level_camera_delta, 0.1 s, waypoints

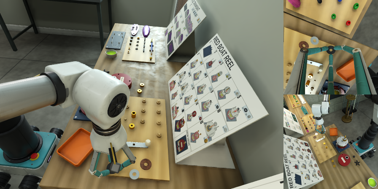R -56 509 229, 0 100 1, -98 0 21, 26, tips 0 -17 199, 17 10 199, -19 12 200. Base. Camera 530, 4 68 73, 100 -6 0

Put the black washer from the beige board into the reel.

R499503499499501500484t500501500i496498500m505497500 B500500500
